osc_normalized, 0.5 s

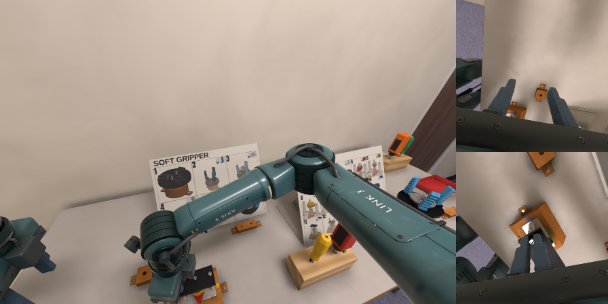R 300 78 126, 3 1 -100, 98 -19 3, 8. L 293 320 229, 0 2 -100, 99 16 0, 53. Base. Head -8 32. Camera 118 -12 597, 84 -12 -53, -14 -99 0

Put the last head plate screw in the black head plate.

[0.000, 0.003, 0.002, 0.000, 0.000, 0.000, 0.68, 0.000, 0.000, 0.000, 0.000, 0.000, 0.000, 0.03, 0.000, 0.000, 0.000, 0.000, 0.000]
